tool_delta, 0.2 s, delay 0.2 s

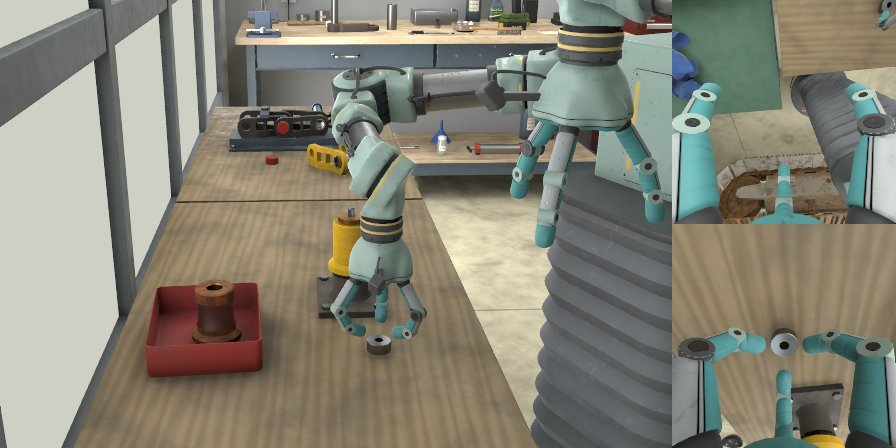R 65 567 1090, 0 100 0, -81 0 59, 45, tips 0 -31 132, 26 15 132, -27 15 132. L 239 275 795, 0 100 0, -46 0 89, 142, tips 0 82 147, 71 -41 147, -71 -41 147. Base. Camera 1448, 0 34 94, 100 0 0

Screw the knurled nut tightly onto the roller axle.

R499501528500500500499t500500500i500500500m500500500 L500500500 B500500500
